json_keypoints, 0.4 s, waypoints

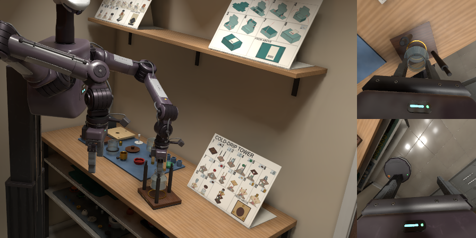R 269 -396 416, 0 0 -100, 0 -100 0, 110. L 459 112 144, 0 0 -100, 6 -100 0, 47. Base. Camera 502 -1574 997, 1 94 -33, 99 2 10
{"right": {"points": [269.2, -396.6, 535.6, 269.0, -331.4, 415.7, 268.9, -461.4, 415.4]}, "left": {"points": [458.9, 111.4, 263.5, 460.9, 77.9, 143.5, 456.6, 145.2, 143.6]}, "base": [0.0, 0.0, 0.000]}

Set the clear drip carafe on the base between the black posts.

{"right": {"points": [269.3, -397.0, 535.5, 269.1, -331.9, 415.6, 269.1, -461.9, 415.4]}, "left": {"points": [458.7, 110.6, 235.3, 460.8, 81.6, 115.4, 457.1, 139.1, 115.2]}}
